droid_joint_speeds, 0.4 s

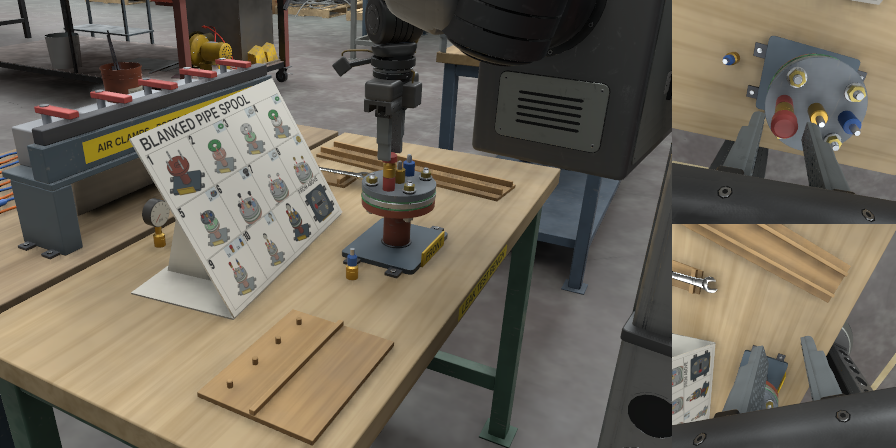R joints 132 47 -124 126 -73 21 33, 426 -330 318, 0 0 -100, -75 -66 0, 32. L joints 105 -5 -106 116 -68 6 40, 365 -13 200, 0 0 -100, 16 -99 0, 37. Torso joints 813. Base. Camera -185 849 541, 55 -72 -42, -79 -61 0

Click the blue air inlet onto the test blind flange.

[0.00, 0.00, 0.00, 0.00, 0.00, 0.00, 0.00, 0.71, 0.06, 0.02, 0.05, 0.00, -0.02, 0.07, 0.04, 0.69, 0.000, 0.000, 0.000, 0.000]
